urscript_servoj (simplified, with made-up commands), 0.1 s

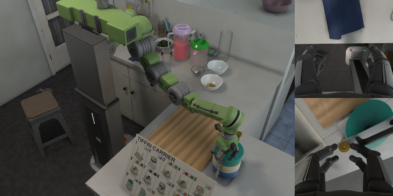R joints 102 56 14 40 125 141 49, -43 -795 203, 0 0 -100, 90 -43 0, 30, tips 18 -23 147, 18 23 147, -18 22 147, -18 -22 147. L joints 10 -23 81 59 73 -162 153, 459 263 151, 0 0 -100, 0 -100 0, 126, tips 18 74 147, 18 -74 147, -18 -74 147, -18 74 147. Torso joints 719. Base. Camera -818 -1088 1253, 54 52 -66, 66 -75 -5
right: servoj([1.7752, 0.9729, 0.2489, 0.6933, 2.1823, 2.4672, 0.8546])
right: rq_move(195)
right: set_thumb([0.018, -0.023, 0.147])
right: set_index([0.018, 0.023, 0.147])
right: set_middle([-0.018, 0.022, 0.147])
right: set_ring([-0.018, -0.022, 0.147])
left: servoj([0.1754, -0.3966, 1.4170, 1.0339, 1.2678, -2.8317, 2.6629])
left: rq_move(0)
left: set_thumb([0.018, 0.074, 0.147])
left: set_index([0.018, -0.074, 0.147])
left: set_middle([-0.018, -0.074, 0.147])
left: set_ring([-0.018, 0.074, 0.147])
set_torso([0.719])
set_base([0.000, 0.000, 0.0000])

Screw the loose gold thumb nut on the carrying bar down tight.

right: servoj([1.7749, 0.9781, 0.2435, 0.6916, 2.1835, 2.4647, 0.8651])
right: rq_move(236)
right: set_thumb([0.018, -0.018, 0.147])
right: set_index([0.018, 0.018, 0.147])
right: set_middle([-0.018, 0.017, 0.147])
right: set_ring([-0.018, -0.017, 0.147])
set_base([0.000, 0.000, -0.0004])
